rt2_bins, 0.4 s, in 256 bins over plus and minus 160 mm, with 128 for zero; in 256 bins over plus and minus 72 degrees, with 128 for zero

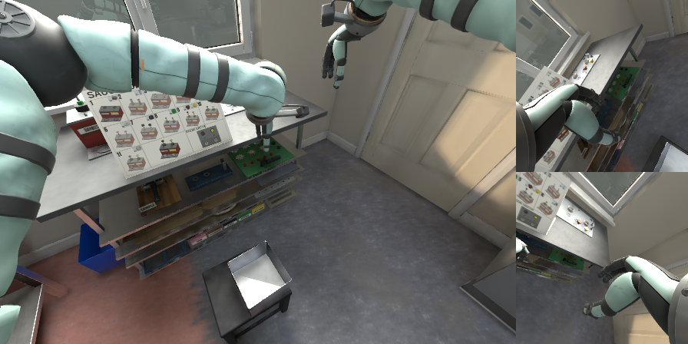R 690 -26 323, 0 0 -100, 97 26 0, 52, tips 13 7 105, 20 71 106, 5 71 105. L 631 124 172, 0 -1 -100, -92 -38 0, 52, tips 13 -7 105, 20 -72 106, 5 -71 105. Base. Head 13 31. Camera 187 25 484, 71 19 -68, 22 -97 -4

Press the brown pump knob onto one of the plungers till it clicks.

0 129 127 127 128 128 128 91 128 128 128 128 128 128 128 128 128 129 127 128 128 128 128 91 128 128 128 128 128 128 128 128 128 157 87 134 128 128
